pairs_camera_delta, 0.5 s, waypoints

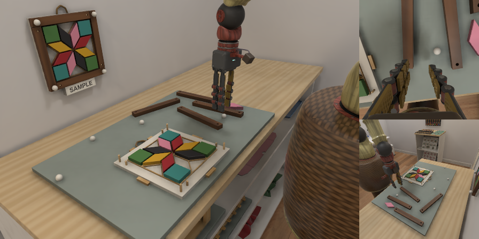R 148 -58 910, -1 90 44, 71 -30 63, 38. Base. Camera 477, -4 -89 -46

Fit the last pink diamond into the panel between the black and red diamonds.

position x=+56 y=-44 z=+116 rotation rx=+1.5 ry=+6.7 rz=+0.9 | base forward=+0 left=+0 turn_left=+0.0
